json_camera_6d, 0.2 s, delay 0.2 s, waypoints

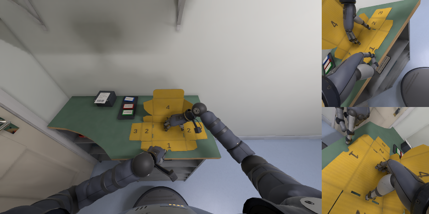R 86 144 683, -1 62 78, -100 -2 0, 89, tips 14 -5 125, 20 99 126, 4 99 125, -13 101 122, -27 100 105. L -14 285 549, -6 77 64, -40 57 -72, 0, tips 33 -78 95, 29 -110 122, 6 -40 64, -10 -38 59, -22 -37 54. Base. Head -2 47. Camera 1463, 0 -68 -73
{"right": {"position": [0.086, 0.144, 0.683], "rotation": [-0.017, 0.784, -0.620, -1.000, -0.019, 0.003], "gripper": 0.089, "thumb": [0.014, -0.005, 0.125], "index": [0.020, 0.099, 0.126], "middle": [0.004, 0.099, 0.125], "ring": [-0.013, 0.101, 0.122], "little": [-0.027, 0.100, 0.105]}, "left": {"position": [-0.014, 0.285, 0.549], "rotation": [0.915, 0.296, -0.275, -0.400, 0.566, -0.720], "gripper": 0.000, "thumb": [0.033, -0.078, 0.095], "index": [0.029, -0.110, 0.122], "middle": [0.006, -0.040, 0.064], "ring": [-0.010, -0.038, 0.059], "little": [-0.022, -0.037, 0.054]}, "base": [0.000, 0.000, 0.000], "head": [-0.040, 0.822]}

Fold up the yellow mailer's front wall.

{"right": {"position": [0.089, 0.155, 0.694], "rotation": [-0.012, 0.776, -0.630, -1.000, -0.010, 0.007], "gripper": 0.089, "thumb": [0.015, -0.004, 0.125], "index": [0.021, 0.099, 0.126], "middle": [0.004, 0.099, 0.126], "ring": [-0.013, 0.101, 0.121], "little": [-0.027, 0.101, 0.104]}, "left": {"position": [-0.014, 0.279, 0.559], "rotation": [0.914, 0.297, -0.277, -0.402, 0.565, -0.721], "gripper": 0.000, "thumb": [0.033, -0.078, 0.095], "index": [0.029, -0.110, 0.121], "middle": [0.006, -0.040, 0.064], "ring": [-0.010, -0.038, 0.058], "little": [-0.021, -0.037, 0.054]}, "base": [0.000, 0.000, 0.000], "head": [-0.041, 0.821]}
